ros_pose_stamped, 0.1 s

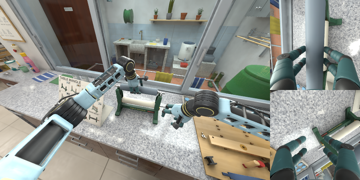R 415 -195 202, 36 20 -91, 57 73 38, 45, tips 19 -31 131, 19 31 131, -19 31 131, -19 -31 131. L 610 -32 240, 26 -30 -92, -91 24 -34, 41, tips 18 28 131, 19 -29 131, -19 -29 131, -19 28 131. Base. Camera 141 -3 630, 76 -1 -65, -2 -100 0
right_pose: {position: {x: 0.4149, y: -0.1954, z: 0.2025}, orientation: {x: 0.335, y: 0.919, z: 0.157, w: 0.137}}
right_gripper: {position: 0.0454}
right_thumb: {thumb_x: 0.0188, thumb_y: -0.0306, thumb_z: 0.1307}
right_index: {index_x: 0.0186, index_y: 0.0309, index_z: 0.1311}
right_middle: {middle_x: -0.0186, middle_y: 0.0309, middle_z: 0.1311}
right_ring: {ring_x: -0.0186, ring_y: -0.0309, ring_z: 0.1310}
left_pose: {position: {x: 0.6098, y: -0.0319, z: 0.2401}, orientation: {x: -0.581, y: 0.787, z: -0.205, w: 0.017}}
left_gripper: {position: 0.0412}
left_thumb: {thumb_x: 0.0176, thumb_y: 0.0281, thumb_z: 0.1306}
left_index: {index_x: 0.0186, index_y: -0.0293, index_z: 0.1312}
left_middle: {middle_x: -0.0186, middle_y: -0.0292, middle_z: 0.1309}
left_ring: {ring_x: -0.0186, ring_y: 0.0281, ring_z: 0.1307}
base: {forward: 0.0000, left: 0.0000, turn_left: 0.000}

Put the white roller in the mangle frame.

right_pose: {position: {x: 0.4142, y: -0.1953, z: 0.2028}, orientation: {x: 0.335, y: 0.919, z: 0.157, w: 0.138}}
right_gripper: {position: 0.0457}
right_thumb: {thumb_x: 0.0189, thumb_y: -0.0308, thumb_z: 0.1308}
right_index: {index_x: 0.0186, index_y: 0.0316, index_z: 0.1306}
right_middle: {middle_x: -0.0186, middle_y: 0.0316, middle_z: 0.1306}
right_ring: {ring_x: -0.0186, ring_y: -0.0315, ring_z: 0.1306}
left_pose: {position: {x: 0.6083, y: -0.0321, z: 0.2104}, orientation: {x: -0.581, y: 0.787, z: -0.206, w: 0.017}}
left_gripper: {position: 0.0256}
left_thumb: {thumb_x: 0.0174, thumb_y: 0.0100, thumb_z: 0.1255}
left_index: {index_x: 0.0206, index_y: -0.0003, index_z: 0.1212}
left_middle: {middle_x: -0.0166, middle_y: -0.0012, middle_z: 0.1209}
left_ring: {ring_x: -0.0166, ring_y: 0.0001, ring_z: 0.1197}
base: {forward: 0.0001, left: 0.0002, turn_left: 0.000}
